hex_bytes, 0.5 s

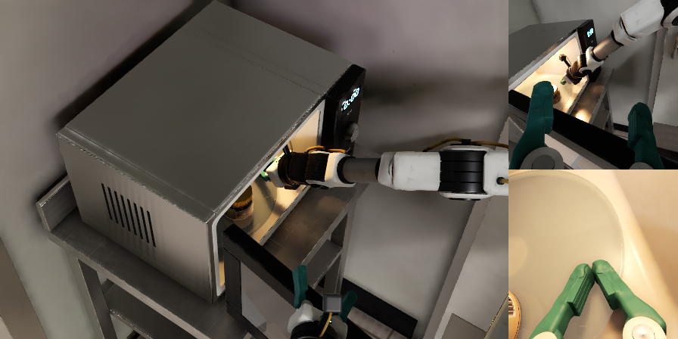R 16 1238 1028, -62 59 51, 62 -2 78, 0. L 105 965 570, 20 18 96, 87 42 -26, 72. Camera 1253, 0 77 64, 100 0 0

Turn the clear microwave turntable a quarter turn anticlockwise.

85080E6B67FF800801FFE7F57F58077FF801800000
